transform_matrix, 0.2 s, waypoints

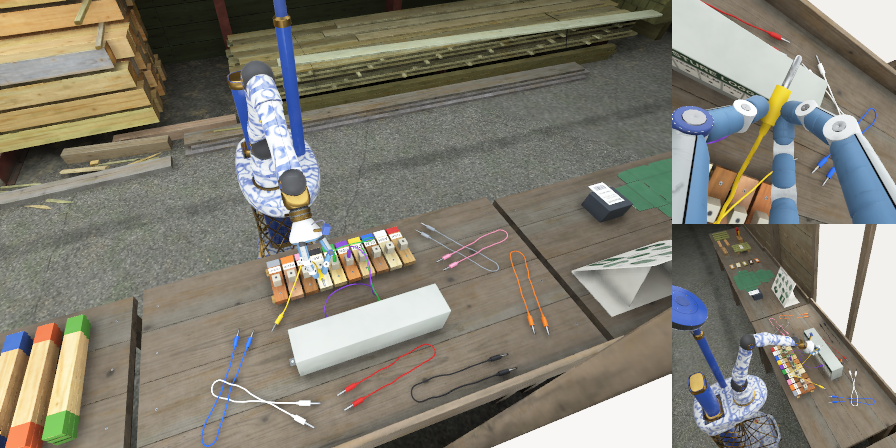R 657 34 286, 72 0 -69, 2 -100 2, 6, tips 0 -23 146, 7 1 148, -3 1 145. Base. Camera 1153 -43 1092, -61 17 -77, 31 95 -3
matrix: 0.691 0.023 0.723 0.657 0.031 -1.000 0.002 0.034 0.722 0.021 -0.691 0.286; gripper: 0.006; thumb: 0.000 -0.023 0.146; index: 0.007 0.001 0.148; middle: -0.003 0.001 0.145
base: 0.000 0.000 0.000

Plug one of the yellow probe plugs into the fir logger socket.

matrix: 0.710 0.015 0.704 0.653 0.025 -1.000 -0.004 0.081 0.704 0.020 -0.710 0.252; gripper: 0.011; thumb: 0.000 -0.010 0.141; index: -0.014 -0.008 0.134; middle: 0.012 -0.007 0.134
